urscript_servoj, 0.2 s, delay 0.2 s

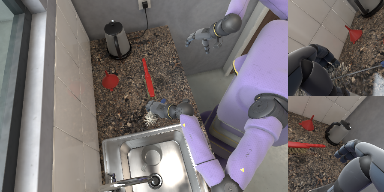R joints 117 4 -89 102 -102 93 -82, 410 60 1252, 0 0 -100, 100 0 0, 83, tips 17 -11 104, 26 92 107, 7 92 107. L joints 35 91 -34 131 48 -62 53, 430 414 1132, 17 14 -98, -98 -4 -17, 47, tips 17 -10 106, 26 -73 107, 7 -73 107. Torso joints 444. Camera 248 679 1971, 30 -33 -90, -83 -55 -7
servoj([2.0471, 0.0739, -1.5484, 1.7850, -1.7808, 1.6211, -1.4371]) # right
rq_move(0) # right
set_thumb([0.017, -0.011, 0.104]) # right
set_index([0.026, 0.092, 0.107]) # right
set_middle([0.007, 0.092, 0.107]) # right
servoj([0.6188, 1.5824, -0.6003, 2.2941, 0.8375, -1.0791, 0.9224]) # left
rq_move(110) # left
set_thumb([0.017, -0.010, 0.106]) # left
set_index([0.026, -0.073, 0.107]) # left
set_middle([0.007, -0.073, 0.107]) # left
set_torso([0.444])

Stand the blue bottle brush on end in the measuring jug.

servoj([0.5758, 1.8223, -0.6974, 2.2658, 0.8204, -0.7495, 0.6981]) # left
rq_move(157) # left
set_thumb([0.019, -0.043, 0.097]) # left
set_index([0.026, -0.048, 0.100]) # left
set_middle([0.007, -0.059, 0.104]) # left
